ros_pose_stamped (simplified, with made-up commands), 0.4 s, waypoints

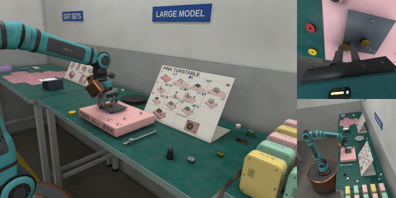R 361 339 81, 0 0 -100, 93 -38 0, 22. Base. Camera 579 -756 460, 2 95 -30, 100 -1 3
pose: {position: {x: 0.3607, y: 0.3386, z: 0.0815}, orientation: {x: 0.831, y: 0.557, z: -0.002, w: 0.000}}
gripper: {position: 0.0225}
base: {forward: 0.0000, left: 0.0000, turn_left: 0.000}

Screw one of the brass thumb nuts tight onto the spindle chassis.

pose: {position: {x: 0.3608, y: 0.3394, z: 0.0825}, orientation: {x: 0.831, y: 0.557, z: -0.003, w: 0.000}}
gripper: {position: 0.0335}
base: {forward: 0.0002, left: 0.0001, turn_left: 0.000}
